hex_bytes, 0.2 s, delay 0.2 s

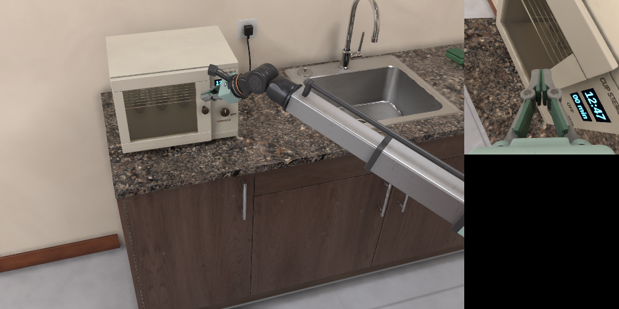R -79 768 1280, -71 52 46, 20 -48 85, 0. Base. Camera 1007, 0 61 79, 100 0 0

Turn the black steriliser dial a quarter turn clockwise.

77C7BF7EC75C9917855EC800800800
